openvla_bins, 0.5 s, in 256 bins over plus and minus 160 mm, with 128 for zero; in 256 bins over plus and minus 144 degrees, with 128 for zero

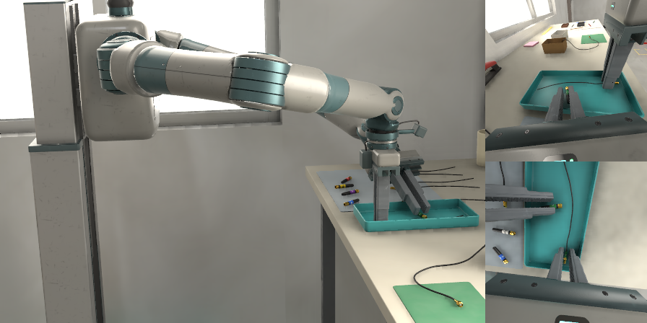R 302 129 1656, 3 97 25, 6 25 -97, 14. L 400 103 1710, 28 67 -69, -95 10 -29, 14. Camera 563, -3 -97 -25

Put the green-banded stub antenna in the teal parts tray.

128 105 122 128 128 128 29 127 102 123 128 128 128 28
